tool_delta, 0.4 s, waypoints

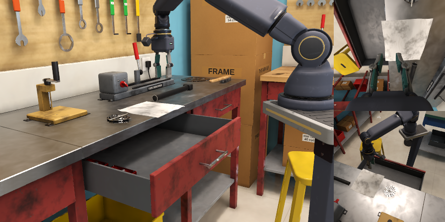R -17 150 1132, -1 100 0, -84 -1 55, 34. Camera 438, -1 25 97, 100 3 0

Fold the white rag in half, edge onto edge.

R470442573449502513500
